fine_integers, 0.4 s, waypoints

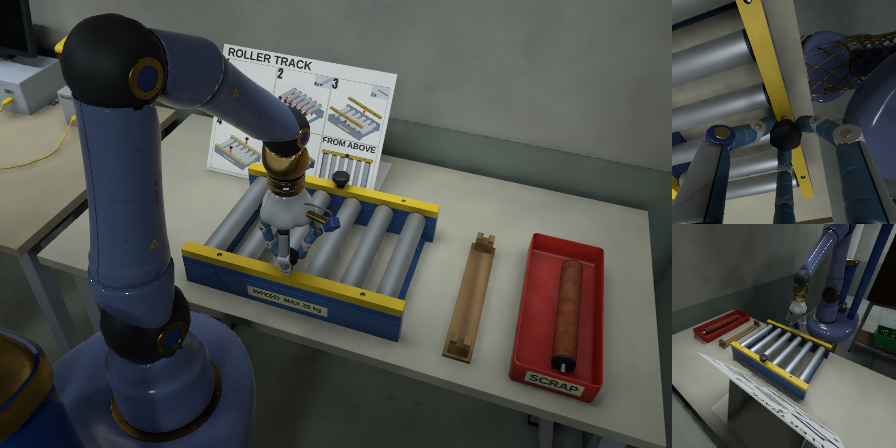R 346 -77 132, -1 0 -100, -70 72 1, 30, tips 0 -21 146, 21 12 146, -20 12 146. Base. Camera -332 -387 841, 72 24 -65, 33 -94 2
34638,-7681,13173,11788,-28986,-94,2995,0,-2123,14623,2111,1167,14616,-2006,1236,14585,0,0,0

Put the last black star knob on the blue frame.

34584,-7634,11225,11716,-29136,-27,1494,0,-1057,14152,854,318,14014,-739,427,13991,14,63,1
